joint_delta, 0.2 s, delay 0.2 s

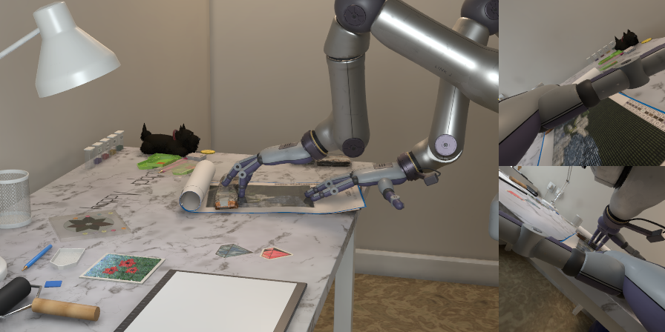R joints -53 75 110 22 -51 -18, 412 236 698, 27 24 -93, 69 62 36, 106, tips 134 1 35, 32 151 115, 6 162 119, -21 152 115. L joints 21 45 128 -159 59 163, 558 355 745, 27 11 -96, -79 -55 -28, 106, tips 135 -4 36, 28 -108 138, 6 -145 130, -16 -102 134. Camera -645 1591 1284, 69 -68 -26, -70 -71 0

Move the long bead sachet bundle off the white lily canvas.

R502499493507523492500t500500500i500498502m500496503r500499501 L509502465499464487499t499503499i500501500m500502502r500500500
